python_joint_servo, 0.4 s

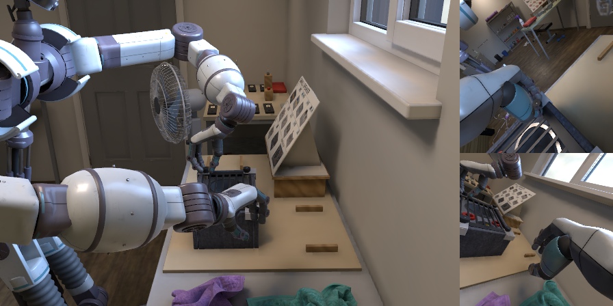R joints 88 76 -99 113 129 -11 -55, 631 -268 1035, 32 35 -88, 59 66 47, 36, tips 21 29 153, 34 86 155, 9 86 154. L joints 106 37 -113 106 117 -96 -135, 496 161 1007, -4 0 -100, 94 -33 -3, 14, tips 21 -41 152, 34 -77 155, 8 -74 154. Torso joints 551. Base. Camera 606 -1193 1588, -2 93 -37, 100 1 -3
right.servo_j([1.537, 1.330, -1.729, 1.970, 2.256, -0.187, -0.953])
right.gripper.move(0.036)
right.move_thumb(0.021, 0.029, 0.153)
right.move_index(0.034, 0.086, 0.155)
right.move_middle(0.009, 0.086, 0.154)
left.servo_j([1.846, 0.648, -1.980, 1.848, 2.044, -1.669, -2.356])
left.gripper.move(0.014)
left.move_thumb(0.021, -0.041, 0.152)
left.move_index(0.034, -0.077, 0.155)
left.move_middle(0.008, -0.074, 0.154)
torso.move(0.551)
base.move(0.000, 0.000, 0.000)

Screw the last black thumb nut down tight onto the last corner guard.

right.servo_j([1.536, 1.327, -1.730, 1.968, 2.256, -0.186, -0.953])
right.move_index(0.034, 0.087, 0.155)
right.move_middle(0.009, 0.087, 0.155)
left.servo_j([1.878, 0.561, -2.026, 1.969, 1.762, -1.809, -2.772])
left.gripper.move(0.000)
left.move_thumb(0.023, -0.054, 0.149)
left.move_index(0.032, -0.066, 0.151)
left.move_middle(0.008, -0.067, 0.151)
